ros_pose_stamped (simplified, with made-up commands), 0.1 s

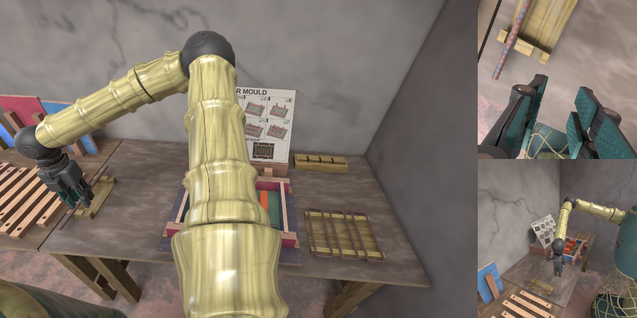R 617 156 904, 0 -2 -100, -11 -99 2, 33. Base. Camera 66 -222 1492, 72 -19 -67, -23 -97 3
pose: {position: {x: 0.6168, y: 0.1563, z: 0.9037}, orientation: {x: 0.998, y: -0.055, z: -0.001, w: 0.009}}
gripper: {position: 0.0330}
base: {forward: 0.0000, left: 0.0000, turn_left: 0.000}

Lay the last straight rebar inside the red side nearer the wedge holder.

pose: {position: {x: 0.6313, y: 0.2060, z: 0.8935}, orientation: {x: 0.993, y: -0.120, z: 0.005, w: 0.003}}
